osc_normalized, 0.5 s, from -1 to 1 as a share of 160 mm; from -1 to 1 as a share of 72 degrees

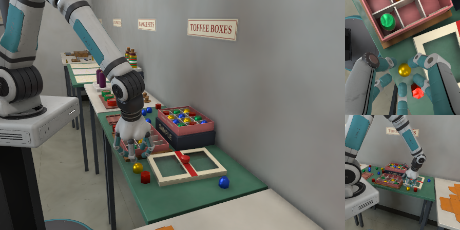R 465 -56 72, 0 30 -95, 63 -74 -24, 42, tips 0 -29 146, 28 -9 146, 17 23 147, -17 24 146, -27 -9 146. Base. Camera 631 -783 473, -6 94 -34, 100 8 3

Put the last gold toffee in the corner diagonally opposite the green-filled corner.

[0.044, -0.112, -0.061, 0.006, 0.009, -0.052, 0.47, 0.000, 0.000, 0.000, 0.000, 0.000, 0.000, 0.000, 0.000, 0.000, 0.000, 0.000, 0.000, 0.000, 0.000, 0.000, 0.000, 0.000, 0.000]
